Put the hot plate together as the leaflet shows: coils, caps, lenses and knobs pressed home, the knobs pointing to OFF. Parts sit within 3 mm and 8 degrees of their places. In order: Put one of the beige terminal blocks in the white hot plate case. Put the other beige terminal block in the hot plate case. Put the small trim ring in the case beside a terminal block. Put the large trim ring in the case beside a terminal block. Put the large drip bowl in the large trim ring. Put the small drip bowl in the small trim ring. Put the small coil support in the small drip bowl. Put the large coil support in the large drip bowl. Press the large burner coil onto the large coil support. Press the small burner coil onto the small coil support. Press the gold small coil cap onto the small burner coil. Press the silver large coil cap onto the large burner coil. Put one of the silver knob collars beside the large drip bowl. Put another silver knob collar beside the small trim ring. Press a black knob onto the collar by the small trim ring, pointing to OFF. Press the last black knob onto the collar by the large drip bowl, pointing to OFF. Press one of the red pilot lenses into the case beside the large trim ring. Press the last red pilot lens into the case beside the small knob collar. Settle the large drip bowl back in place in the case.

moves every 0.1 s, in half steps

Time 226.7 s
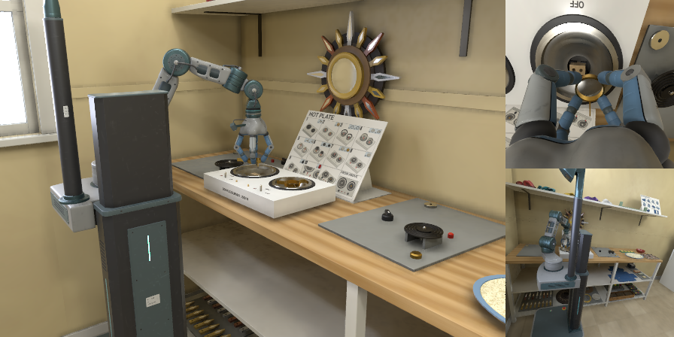C515 R503604667500600501509499600047t500468655i532500656m500534656r466500656e435513662

R507518446498514500500
R506512468498508500500
R502506486500504500500
R500500498500502500500
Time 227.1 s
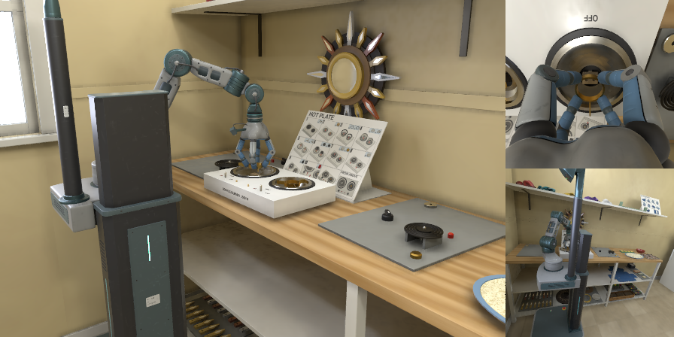C515 R504606661500600500515500599047t500468655i532500656m500534656r466500656e437513659

hold
hold
R500500500
hold
R498502500
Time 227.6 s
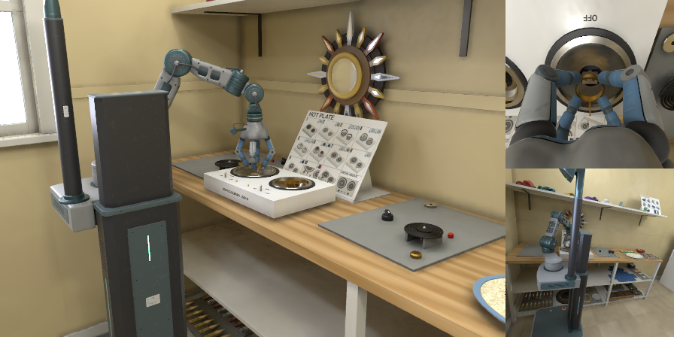C515 R504606661500600500515500599047t500468655i532500656m500534656r466500656e437513659

R496504498
R494506498
R496508500
R498510500
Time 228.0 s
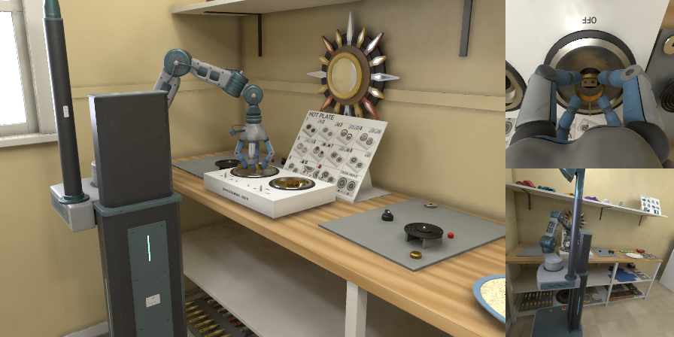C515 R503608661500600500515500599047t500468655i532500656m500534656r466500656e437513659

R500510500
R500510500
R500510500
R500510500
